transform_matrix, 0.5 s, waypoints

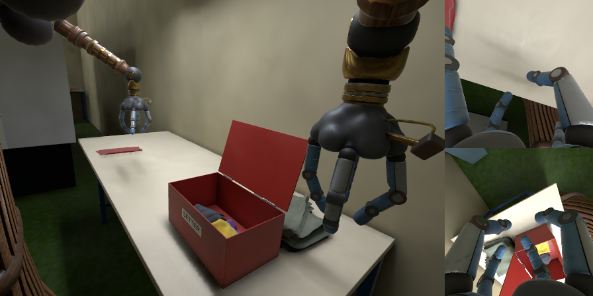R 443 -571 299, 0 0 -100, -25 97 0, 33, tips 0 -35 179, 58 0 179, 0 17 179, -57 0 179. L 474 509 220, 0 -1 -100, 91 -42 0, 51, tips 0 36 179, 146 0 158, 0 -35 179, -146 0 157. Base. Camera 55 -698 496, 63 72 -28, 76 -64 6
right matrix: -0.967 -0.254 0.000 0.443 -0.254 0.967 0.003 -0.571 -0.001 0.003 -1.000 0.299; gripper: 0.033; thumb: 0.000 -0.035 0.179; index: 0.058 0.000 0.179; middle: 0.000 0.017 0.179; ring: -0.057 0.000 0.179
left matrix: 0.423 0.906 -0.004 0.474 0.906 -0.423 -0.007 0.509 -0.008 -0.001 -1.000 0.220; gripper: 0.051; thumb: 0.000 0.036 0.179; index: 0.146 0.000 0.158; middle: 0.000 -0.035 0.179; ring: -0.146 0.000 0.157
base: 0.000 0.000 0.000

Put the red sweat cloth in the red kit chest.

right matrix: -0.967 -0.254 0.000 0.443 -0.254 0.967 0.004 -0.571 -0.001 0.004 -1.000 0.299
left matrix: 0.256 0.967 -0.002 0.487 0.967 -0.256 0.001 0.692 0.001 -0.003 -1.000 0.181; gripper: 0.052; ring: -0.147 0.000 0.157
